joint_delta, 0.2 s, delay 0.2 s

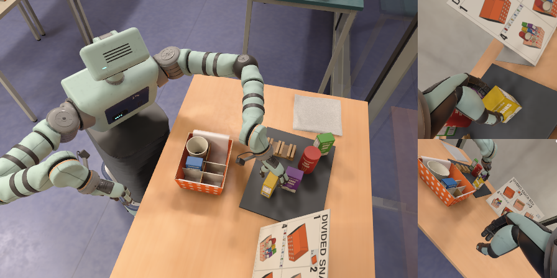R joints 83 89 -31 120 128 -90 43, 499 -221 193, 0 0 -100, 76 64 0, 14, tips 13 26 104, 17 53 105, 4 53 105. L joints 114 60 -87 81 94 -84 94, 714 213 92, 0 0 -100, -95 -31 0, 50, tips 13 -8 105, 18 -71 106, 3 -70 105. Torso joints 103. Base. Camera 957 -244 1023, -45 35 -82, 64 77 -2

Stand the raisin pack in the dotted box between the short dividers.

R500500500500500500500499t500499500m500500500 L500500500500500500500485t500493500i500508500m500509500 B500500500
